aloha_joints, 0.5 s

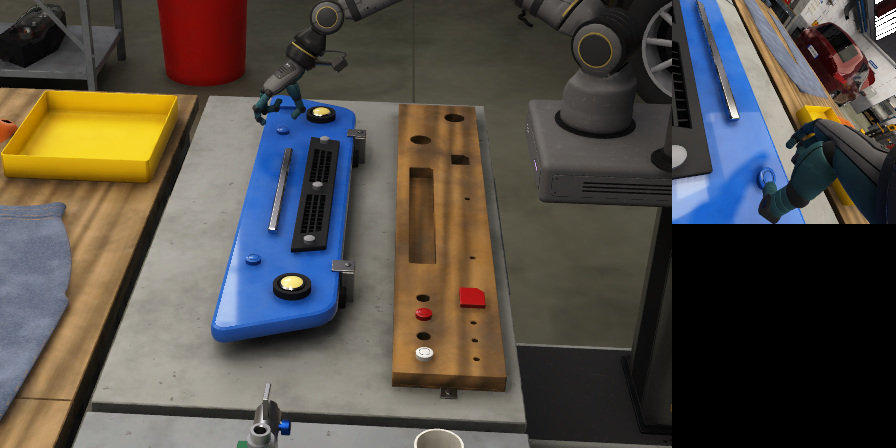R joints 31 61 42 67 -19 32 -33, 657 1 59, 0 0 -100, 87 50 0, 35, tips 13 8 94, 13 72 96, 5 37 63. Torso joints 526. Base. Camera 453 1943 969, 4 -86 -50, -100 -6 2
[0.535, 1.057, 0.734, 1.167, -0.326, 0.564, -0.568, 0.43, 0.013, 0.008, 0.094, 0.013, 0.072, 0.096, 0.005, 0.037, 0.063, 0.526, 0.000, 0.000, 0.000]

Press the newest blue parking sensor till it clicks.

[0.915, 0.612, 0.954, 1.763, -0.178, 0.470, -0.575, 0.49, 0.013, 0.003, 0.097, 0.013, 0.075, 0.097, 0.005, 0.037, 0.062, 0.526, 0.000, 0.000, 0.000]
